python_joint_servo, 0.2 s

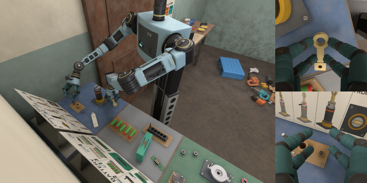R joints 30 37 -42 70 -92 35 -142, 610 -194 961, 55 56 -61, 71 -70 -1, 28, tips 19 -22 131, 19 22 131, -19 23 131, -19 -22 131. L joints 71 -1 -117 83 -108 61 -87, 339 -67 903, 0 -2 -100, -100 2 0, 21, tips 18 17 130, 19 -19 131, -19 -13 131, -19 11 131. Torso joints 887. Base. Camera 537 637 1675, -36 -63 -69, -88 48 2
right.servo_j([0.515, 0.651, -0.741, 1.226, -1.611, 0.607, -2.478])
right.gripper.move(0.028)
right.move_thumb(0.019, -0.022, 0.131)
right.move_index(0.019, 0.022, 0.131)
right.move_middle(-0.019, 0.023, 0.131)
right.move_ring(-0.019, -0.022, 0.131)
left.servo_j([1.238, -0.021, -2.048, 1.450, -1.893, 1.068, -1.527])
left.gripper.move(0.021)
left.move_thumb(0.018, 0.017, 0.130)
left.move_index(0.019, -0.019, 0.131)
left.move_middle(-0.019, -0.013, 0.131)
left.move_ring(-0.019, 0.011, 0.131)
torso.move(0.887)
base.move(0.000, 0.000, 0.000)

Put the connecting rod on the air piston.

right.servo_j([0.515, 0.651, -0.742, 1.226, -1.612, 0.607, -2.477])
right.gripper.move(0.027)
right.move_ring(-0.019, -0.023, 0.131)
left.servo_j([1.346, 0.074, -1.978, 1.651, -1.916, 1.076, -1.412])
left.gripper.move(0.006)
left.move_thumb(0.018, 0.002, 0.124)
left.move_index(0.019, 0.006, 0.119)
left.move_middle(-0.019, 0.011, 0.118)
left.move_ring(-0.019, -0.013, 0.117)
